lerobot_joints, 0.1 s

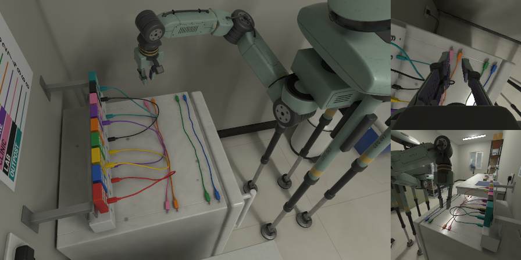R joints 74 112 -75 91 98 -104 90, 701 -266 148, 8 -24 -97, -95 -32 0, 22. Torso joints 576. Base. Camera 761 526 821, -20 -59 -78, -96 26 5
{"j1.pos": 74.4, "j2.pos": 111.8, "j3.pos": -74.7, "j4.pos": 91.1, "j5.pos": 97.6, "j6.pos": -104.1, "j7.pos": 90.2, "grip.pos": 18, "t1.pos": 575.7, "forward.pos": 0.0, "left.pos": 0.0, "turn_left.pos": 0.0}

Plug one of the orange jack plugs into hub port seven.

{"j1.pos": 76.3, "j2.pos": 109.6, "j3.pos": -78.8, "j4.pos": 92.7, "j5.pos": 95.2, "j6.pos": -102.4, "j7.pos": 99.6, "grip.pos": 18, "t1.pos": 574.5, "forward.pos": 0.0, "left.pos": -0.1, "turn_left.pos": 0.0}
